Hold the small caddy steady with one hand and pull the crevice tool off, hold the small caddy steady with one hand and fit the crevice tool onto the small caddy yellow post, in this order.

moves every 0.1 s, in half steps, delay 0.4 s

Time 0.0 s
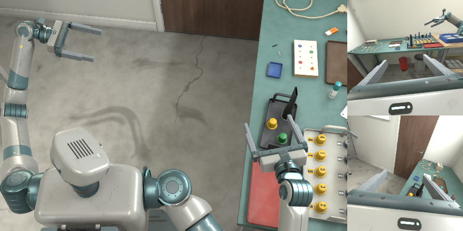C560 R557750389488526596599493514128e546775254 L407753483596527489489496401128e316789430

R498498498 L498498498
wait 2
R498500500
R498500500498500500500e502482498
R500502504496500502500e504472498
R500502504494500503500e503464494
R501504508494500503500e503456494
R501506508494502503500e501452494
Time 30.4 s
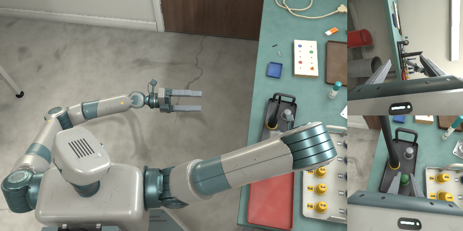C560 R586820411515582556597500474029e565688338 L506808447600504494504400500104e356809431

hold
hold
R495490492e501500488
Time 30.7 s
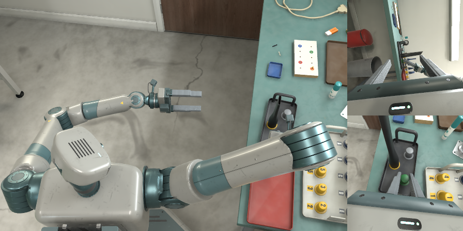C560 R586820411515582556597500474038e564688338 L506808447600504494504400500104e356809431

R494478485e495494468
R491456469e482482444
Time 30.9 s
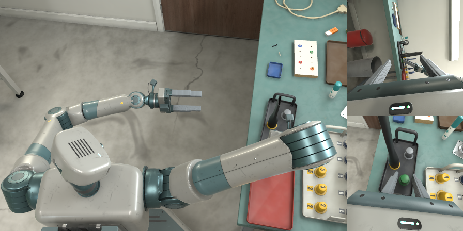C560 R586820411515582555597500474048e564688339 L506808447600504494504400500104e356809431

R487436455502500500526e465468421
R486420443e453462401
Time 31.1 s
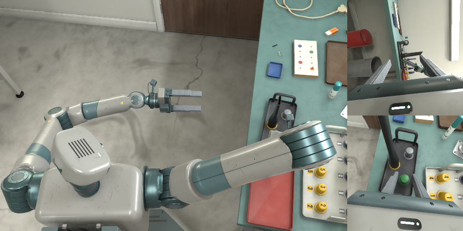C560 R586820411515582555597500474048e564688339 L506808447600504494504400500104e356809431

R489416435500502500527e447466385
R495426438
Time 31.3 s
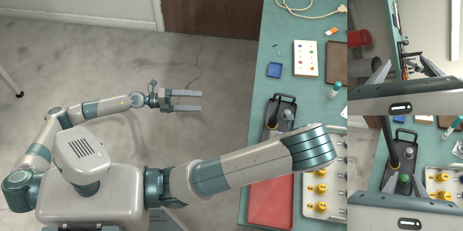C560 R586818410515582555597500474048e564687337 L506809447600504494504400500104e356809431

R498442448 L500498498
R498462466
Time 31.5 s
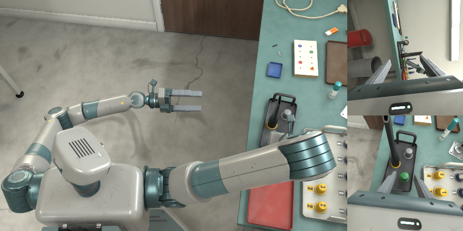C560 R585815408515582555597500474063e561685331 L506808447600504494504400500104e356809431

hold
R499490492
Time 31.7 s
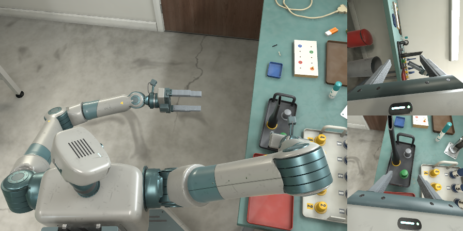C560 R584806401516582555596500473090e557681321 L506808447600504494504400500104e356809431

hold
hold
